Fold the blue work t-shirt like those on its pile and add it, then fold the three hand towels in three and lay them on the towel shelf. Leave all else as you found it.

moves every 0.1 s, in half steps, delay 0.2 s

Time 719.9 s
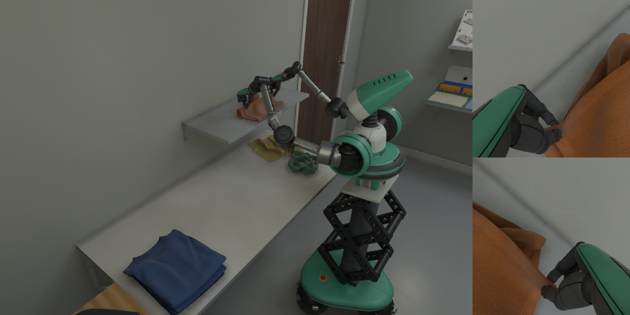C533 R551690731487599509418484555000t515538625i517551626m507545563r490542556l478542551e640702700 L509688684489599512569516429000t515464625i517447626m506455562r490457556l478458550e553691593

hold
hold
hold
hold
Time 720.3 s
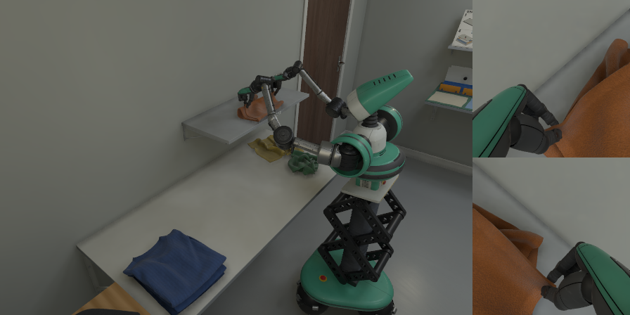C533 R552689731486599509418483555000t515538625i517551626m507545563r490543556l478542551e641702701 L509687683488598513569517429000t515464625i517447626m506455562r490457556l478458550e552692592

R504486498505500506500 L504488498502502504500
R508474495507500509500 L509476493507502507500
R511464493509498513500 L515466487511502511500
R513458491509498515500 L517460484515502513500t502475490
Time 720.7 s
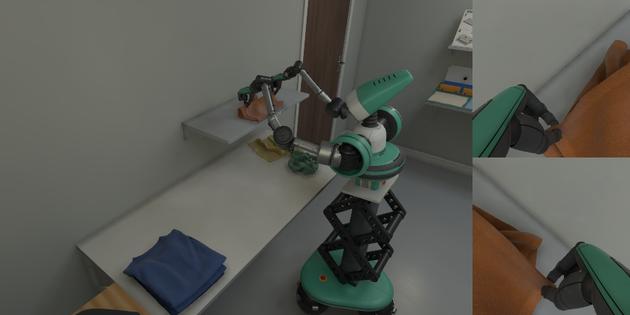C533 R553686730483598512419479555000t515538625i517551626m507545563r490543556l478542551e642702701 L510685683486598515568521429000t515464625i517447626m506455562r490457556l478458550e552692591

R517452488512498517500e519506514 L519456482517502515500
R519448486512498521500 L522452482517502515500
R521446486514498523500 L524448480518502517500
R521442484514498523500 L524444480520502518500
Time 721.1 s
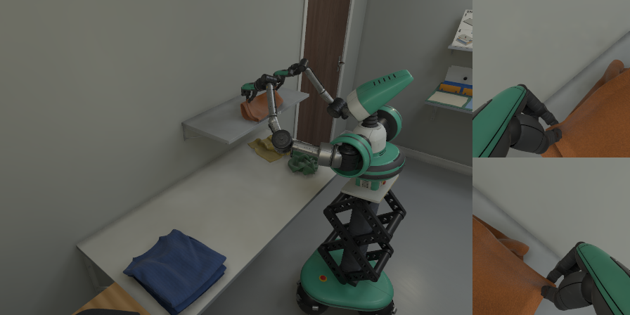C533 R555676728470594519422465551000t515538625i517551626m507545563r490543556l478542551e645704704 L513676680476594526564535432000t515463625i517447626m506455562r490457556l478458550e549694586

R522440482514498523500 L526444478520502520500e489502467
R524440480514498523500 L528444475520504520500
R526442480516498523500 L528444473520504518500
R528442477514496523500 L528444475520502516500
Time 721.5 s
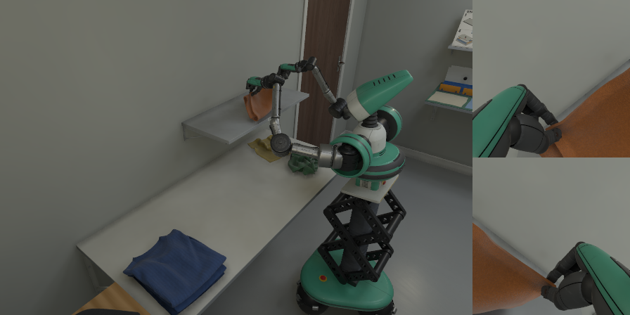C533 R559664725455585528428447545000t515538625i517551626m507545563r490543556l478542551e648705706 L518664676464584539556553437000t515463625i517446626m506455562r490457556l478458550e547695579

R528446477514496523500 L528444475520502516500
R528446477512498523500 L530446475520502516500
R528450475512498521500 L528452473519502514500
R526454474512498519500 L524454474517502515500
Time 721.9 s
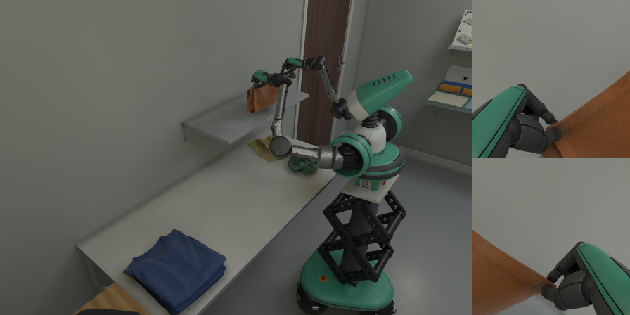C533 R564654721443574534436433538000t515538625i517551625m507545563r490543556l478542551e650706707 L523653671456575550549567444000t515462624i517446626m506455562r490457556l478458550e546695576

R524460478512498517500 L522458478515502513500
R520464480509498515500 L520462480513502513500
R519470482507500513500 L517468482511502511500
R515476487505500510500 L515476487509502507500
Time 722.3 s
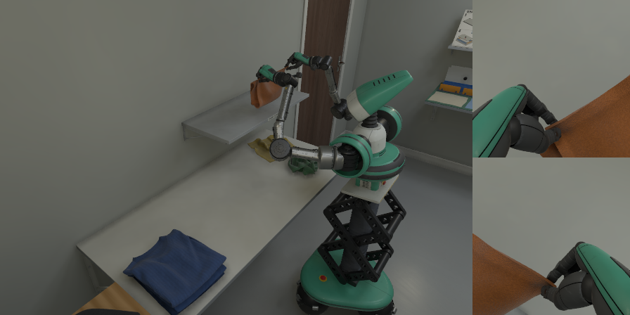C533 R569643716432562539447421531000t515538625i517551625m507545563r490543556l478542551e652707708 L528643666449562560540578453000t515462624i517446626m506455562r490457556l478458550e545696571

R509486491505500506500 L507486491506500503500
L502494496502500502500
hold
L500500500
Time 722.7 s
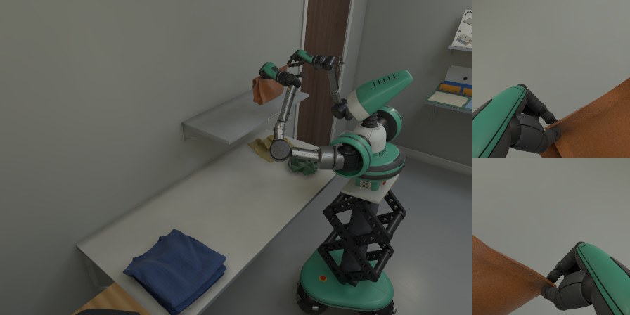C533 R571640714429557541451418529000t515538625i517551625m507545563r490543556l478542551e652707708 L530639664447557563537582456000t515462624i517446626m506455562r490457556l478458550e545696570

R500498500
hold
hold
hold
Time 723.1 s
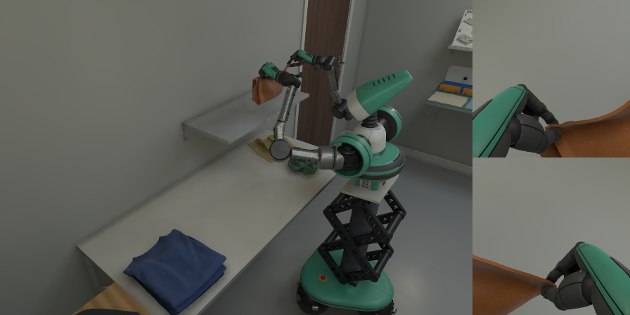C533 R571640714429557541450418529000t515538625i517551625m507545563r490543556l478542551e652707708 L530639664447558562537582456000t515462624i517446626m506455562r490457556l478458550e545696570

B498501500
B490504500
L502498498 B478509500
B466514501
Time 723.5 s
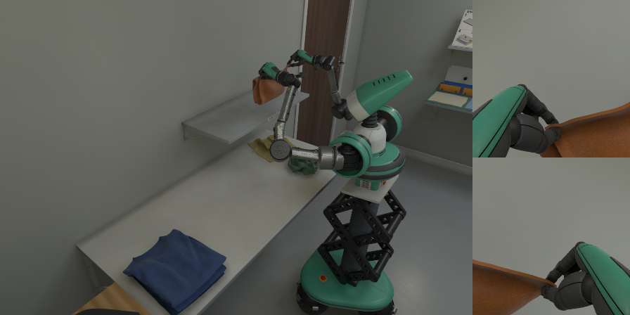C533 R571640714429558541450418529000t515538625i517551625m507545563r490543556l478542551e652707707 L530640664447558562537581455000t515462624i517446626m506455562r490457556l478458550e546696569

L511490483502500502500 B456518501
B448521501
B443522500
B443522501
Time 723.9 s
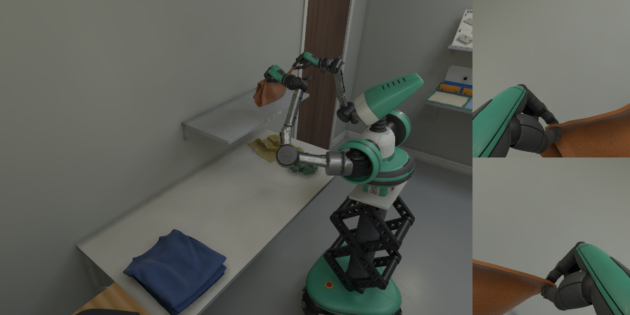C533 R579640699429557541450418529000t515538625i517551625m507545563r490543556l478542551e658707696 L538639650447558562537582456000t515462624i517446626m506455562r490457556l478458550e551696558

B446521501
B452519501
B460516500
B471512500
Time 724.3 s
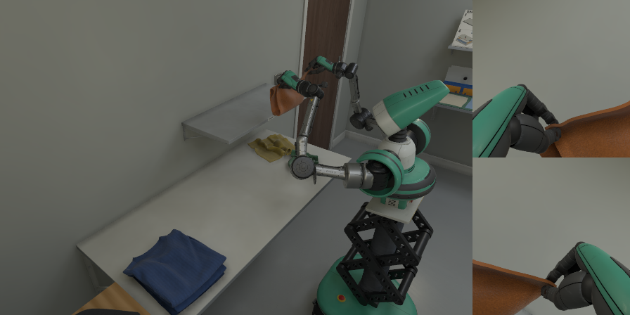C533 R591639676429557541450418528000t515538625i517551625m507545563r490543556l478542551e670707674 L550639627447557562537582456000t515462624i517446626m506455562r490457556l478458550e564696536

R497504508 B484507500
L495504510 B496504500
B501507500
B501516500
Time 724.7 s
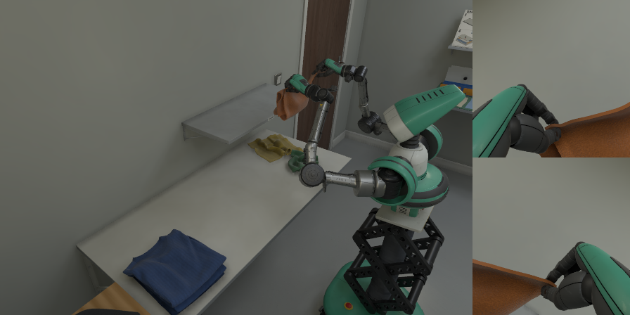C533 R597639665429557541451418528000t515538625i517551625m507545563r490543556l478542551e677707662 L556639616447557563537582456000t515462624i517446626m506455562r490457556l478458550e570696523

B500526500
B499534500
B499541500
B499548500
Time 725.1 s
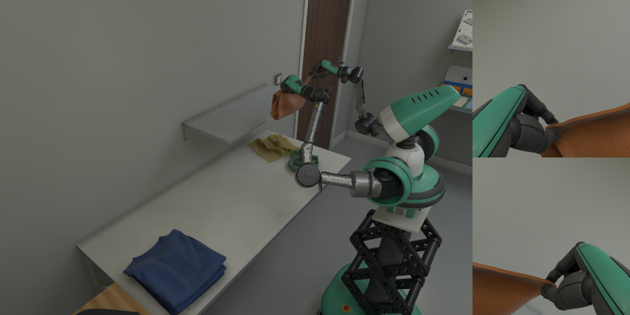C533 R592640663429557541450418529000t515538625i517551625m507545563r490543556l478542551e673707657 L551639613447558562537582456000t515462624i517446626m506455562r490457556l478458550e566696519

B500553500
B501557500
B501560500
B500562500
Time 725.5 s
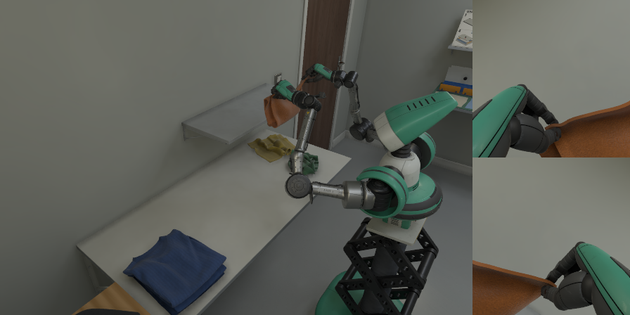C533 R579640646429557541450418529000t515538625i517551625m507545563r490543556l478542551e661707642 L538639596447558562537582456000t515462624i517446626m506455562r490457556l478458550e554696504

B499562500
B500561500
B500559500
B500555500
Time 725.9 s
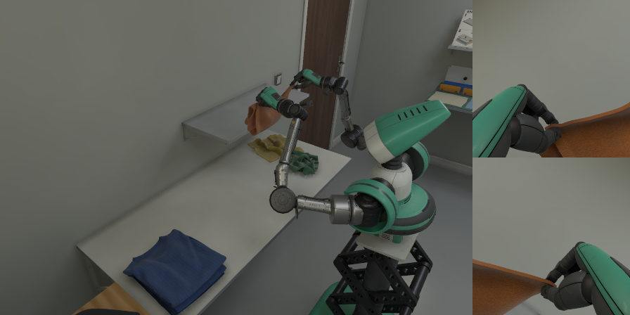C533 R562640625429557541450418528000t515538625i517551625m507545563r490543556l478542551e644707623 L521639576447557562537582456000t515462624i517446626m506455562r490457556l478458550e538696484

B500550500
B500544500
B500538500
B500530500
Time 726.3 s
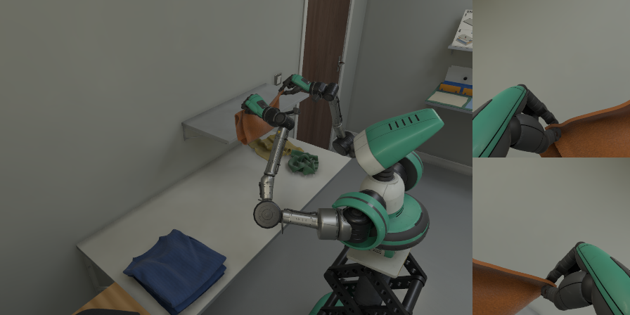C533 R547640608429557541450418528000t515538625i517551625m507545563r490543556l478542551e630707605 L506639558447557562537582456000t515462624i517446626m506455562r490457556l478458550e523696466

B500521500
B500512500
hold
hold
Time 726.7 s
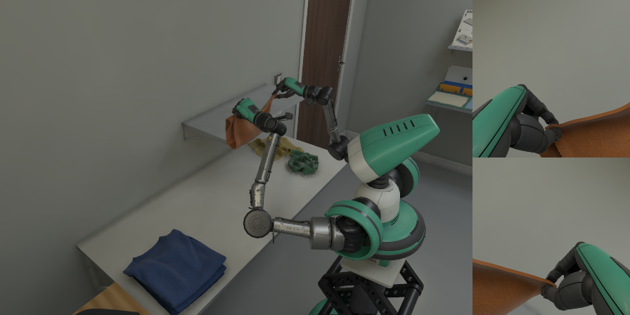C533 R539639599429557541450418528000t515538625i517551625m507545563r490543556l478542551e621707595 L498639549447557562537582456000t515462624i517446626m506455562r490457556l478458550e515696456

hold
hold
hold
hold
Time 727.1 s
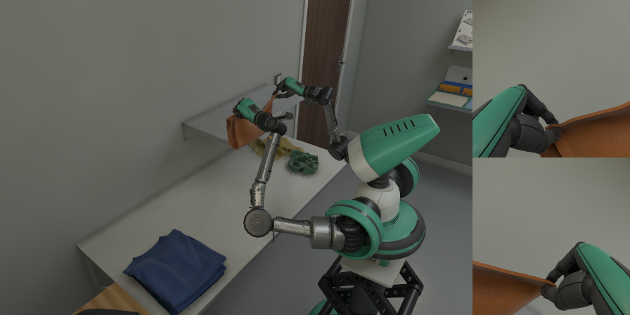C533 R540640600429557541450418529000t515538625i517551625m507545563r490543556l478542551e620707594 L499639550447558562537582456000t515462624i517446626m506455562r490457556l478458550e514696456

hold
hold
hold
hold
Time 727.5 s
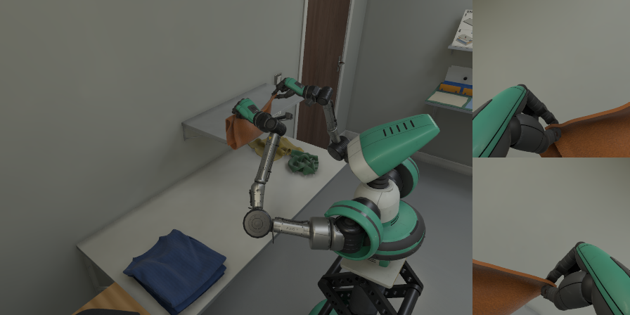C533 R540640599429557541450418528000t515538625i517551625m507545563r490543556l478542551e620707594 L499639549447557562537582456000t515462624i517446626m506455562r490457556l478458550e514696455

hold
hold
hold
hold
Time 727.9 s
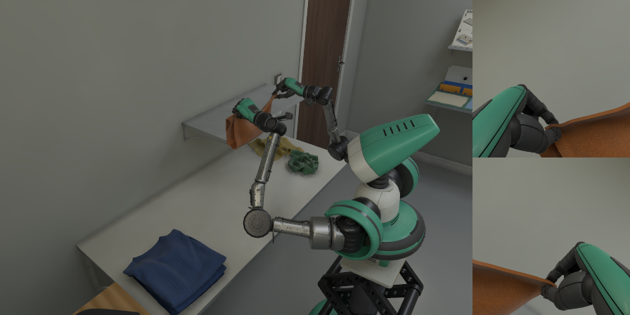C533 R540640599429557541450418528000t515538625i517551625m507545563r490543556l478542551e620707594 L499639549447557562537582456000t515462624i517446626m506455562r490457556l478458550e514696455

hold
hold
hold
hold
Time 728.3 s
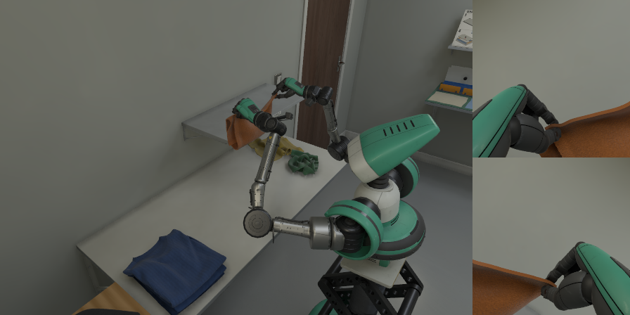C533 R540640599429557541450418529000t515538625i517551625m507545563r490543556l478542551e620707594 L499639550447557562537582456000t515462624i517446626m506455562r490457556l478458550e514696455

hold
hold
hold
hold
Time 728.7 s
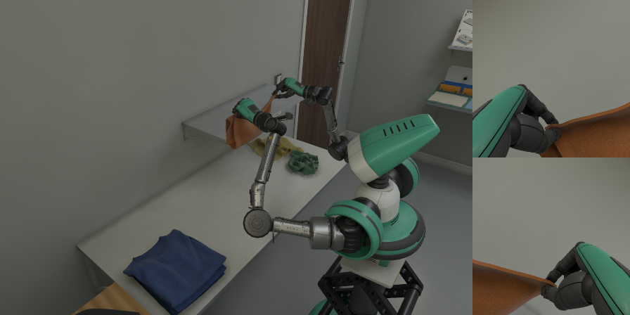C533 R540640599429557541450418528000t515538625i517551625m507545563r490543556l478542551e620707594 L499639550447557562537582456000t515462624i517446626m506455562r490457556l478458550e514696455

hold
hold
hold
hold
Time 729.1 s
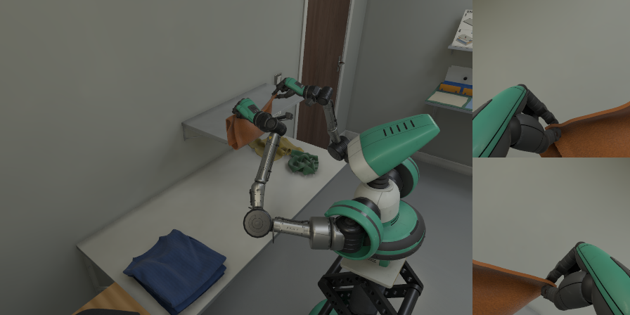C533 R540640599429557541450418528000t515538625i517551625m507545563r490543556l478542551e620707594 L499639550447557562537582456000t515462624i517446626m506455562r490457556l478458550e514696455

hold
hold
hold
hold
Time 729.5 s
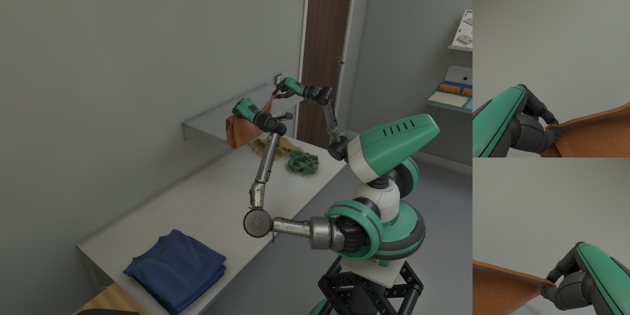C533 R540640599429557541450418528000t515538625i517551625m507545563r490543556l478542551e620707594 L499639550447557562537582456000t515462624i517446626m506455562r490457556l478458550e514696455

hold
hold
hold
hold
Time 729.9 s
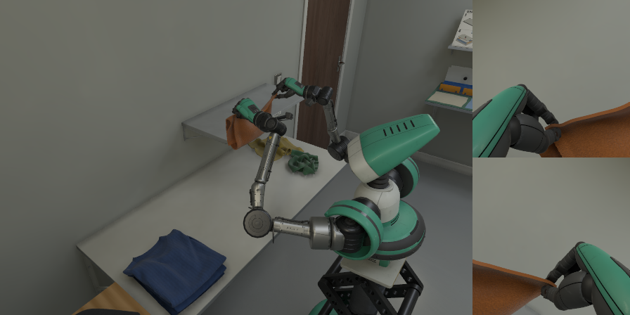C533 R540640599429557541450418528000t515538625i517551625m507545563r490543556l478542551e620707594 L499639550447557562537582456000t515462624i517446626m506455562r490457556l478458550e514696455

hold
hold
hold
hold
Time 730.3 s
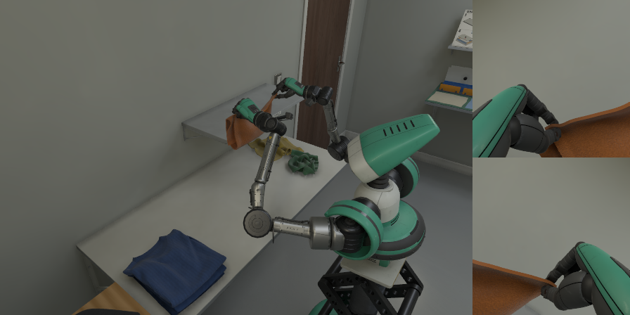C533 R540640599429557541450418528000t515538625i517551625m507545563r490543556l478542551e620707594 L499639550447557562537582456000t515462624i517446626m506455562r490457556l478458550e514696455

hold
hold
hold
hold
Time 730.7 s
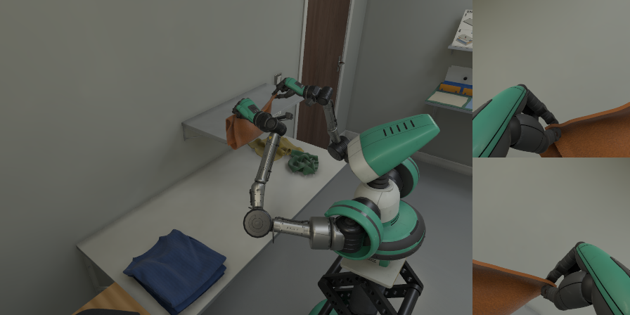C533 R540640599429557541450418528000t515538625i517551625m507545563r490543556l478542551e620707594 L499639550447557562537582456000t515462624i517446626m506455562r490457556l478458550e514696455

hold
hold
hold
hold
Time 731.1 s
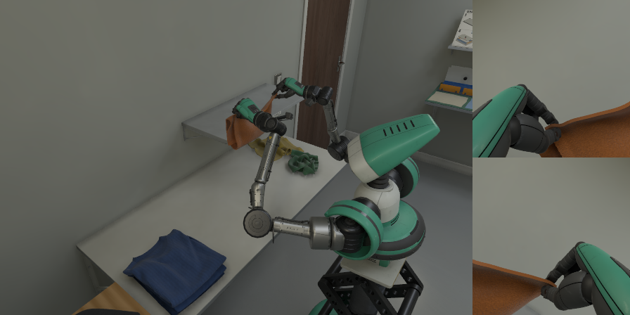C533 R540640599429557541450418528000t515538625i517551625m507545563r490543556l478542551e620707594 L499639550447557562537582456000t515462624i517446626m506455562r490457556l478458550e514696455

hold
hold
hold
hold
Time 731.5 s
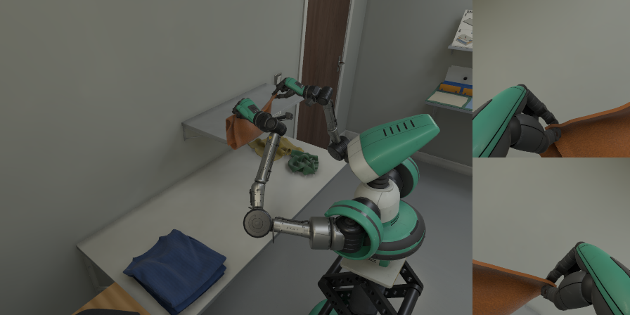C533 R540640599429557541450418528000t515538625i517551625m507545563r490543556l478542551e620707594 L499639550447557562537582456000t515462624i517446626m506455562r490457556l478458550e514696455

hold
hold
R500498500 L500504500504500498500
R500498502502500502500 L500510500508498495500
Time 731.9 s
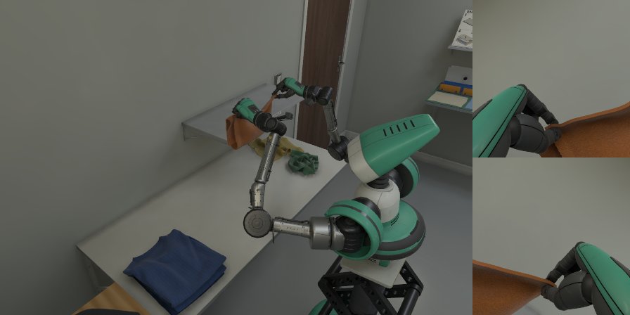C533 R540640599429557541450418528000t515538625i517551625m507545563r490543556l478542551e620707594 L499639550447557562537582456000t515462624i517446626m506455562r490457556l478458550e514696455

R498498502502500504500 L498516502509498493500
R498498502502502504500 L498518502509498491500
R498496502 L498522502511498489500
R498496502502502504500 L498522502513496489500
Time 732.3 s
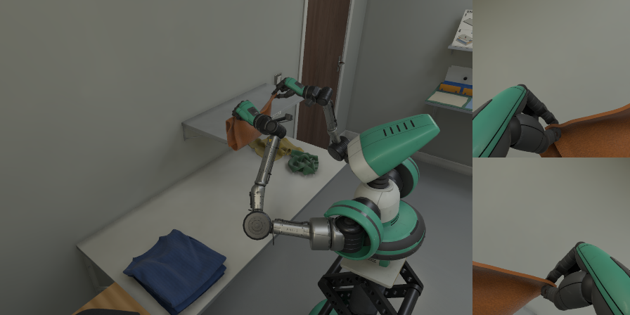C533 R540639600428556541452417528000t515538625i517551625m507545563r490543556l478542551e621708594 L499642550448556565541582461000t515462624i517446626m506455562r490457556l478458550e514698455

R498496502 L498526504515496489500
R496496502502500504500 L496526504515496489500
R496494502505502506500 L499530506515496487500
R496494500505502506500 L499532506517496486500
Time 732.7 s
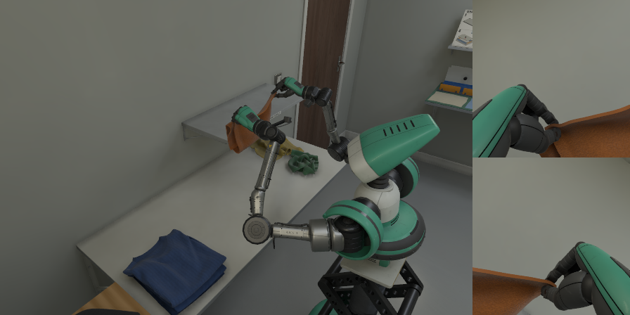C533 R539639600427554543454416527000t515538625i517551625m507545563r490543556l478542551e621708594 L498647551452554569548582470000t515462624i517446626m506455562r490457556l478458550e514703455

R494494501503502506500 L499536508519496486500
R494492501503502506500 L499536508519496484500
R492490499505502506500 L501538510519496484500
R492490497505500506500 L501540510519496484500e508536501
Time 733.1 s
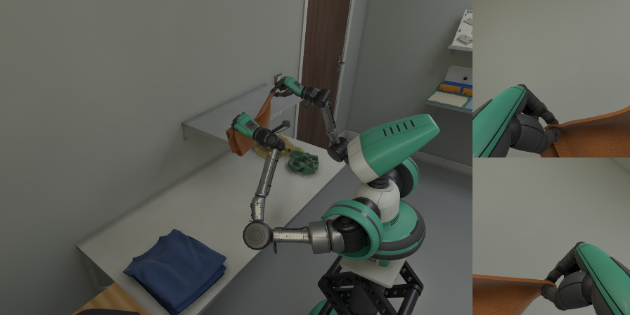C533 R538637601426550545457413526000t515538625i517551625m507545563r490543556l478542551e620709593 L498654553455550574557580481000t514461624i517446626m506455562r490457556l478458550e515711455

R490490497505500506500 L503542512521494484500e510538503
R490490497505502506500 L503544514520494482500
R488490495505502506500 L503546516520494482500
R487488493503502506500 L506546518520496482500
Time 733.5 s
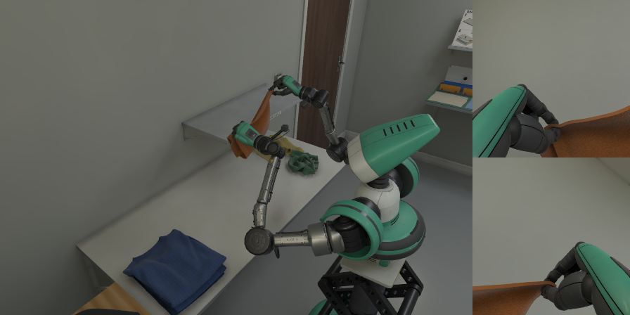C533 R536635600424545547461411523000t515538625i517551625m507545563r490543556l478542551e619709593 L498662555458544579567574494000t514461624i517446626m506455562r490457556l478458550e516719456

R485490491503502506500 L506544518520496482500
R485490491505502508500 L508544519522494482500
R485490489505502508500 L510542521522494482500
R483492487505502506500 L510542523523494484500e522536518
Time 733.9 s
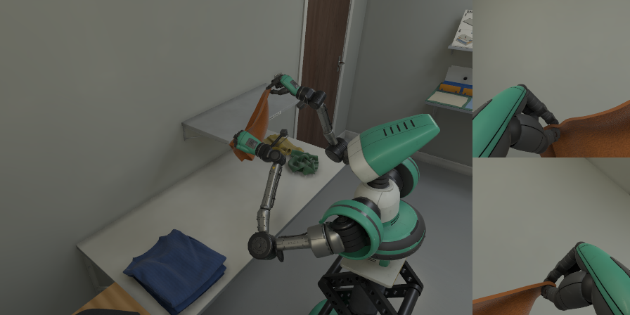C533 R533633599423541549465409522000t515538625i517551625m507545563r490543556l478542551e617709592 L499671559461537584576565507000t513461624i517446626m506455562r490457556l478458550e520728459

R483494487505502506500 L510540523521494484500
R481494488505502506500 L510540523520496482500
R481496488505502506500 L510536523520496482500
R483498485505502506500 L510534523520494482500
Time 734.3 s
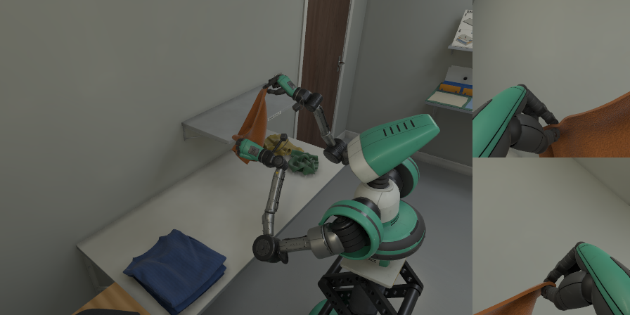C533 R528631596422536552470407519000t515538625i517551625m507545563r490543556l478542551e614709589 L501681564462527588584551521000t513461624i517446626m506455562r490457556l478458550e527738464

R483500487505500508500 L512532523521494484500
R483502487505500508500 L512532523521496484500
R483504487503502506500 L510530521521496484500
R483504487502502504500 L510526521519496484500e522516520
